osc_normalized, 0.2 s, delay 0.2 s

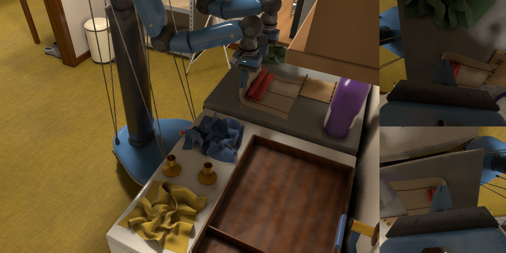R 494 -134 936, 0 0 -100, -100 1 0, 2. L 495 112 927, 0 0 -100, 100 -1 0, 2. Base. Camera 757 -1108 1610, -33 66 -67, 89 45 0

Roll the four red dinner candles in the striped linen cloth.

[0.006, 0.001, 0.006, 0.000, 0.000, 0.000, 0.93, 0.003, 0.000, 0.005, 0.000, 0.000, 0.000, 0.93, 0.000, 0.000, 0.000]
